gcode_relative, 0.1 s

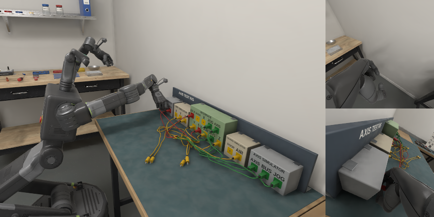R 679 -76 22, 21 -1 -98, -3 -100 0, 1, tips 15 36 105, 18 58 109, 6 45 62, -10 43 56, -22 42 51. L 436 317 271, 40 -27 -88, -56 -83 0, 14, tips 17 -27 107, 18 -67 108, 6 -44 74, -10 -40 66, -22 -39 59. Base. Camera 62 -1240 531, 43 83 -35, 89 -45 2

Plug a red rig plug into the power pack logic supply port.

T1 G91 G1 X0.6 Y-0.4 Z-0.4 A0.0 B0.0 C0.0 S0.0
T2 G91 G1 X0.0 Y0.0 Z0.0 A0.0 B0.0 C0.0 S13.7
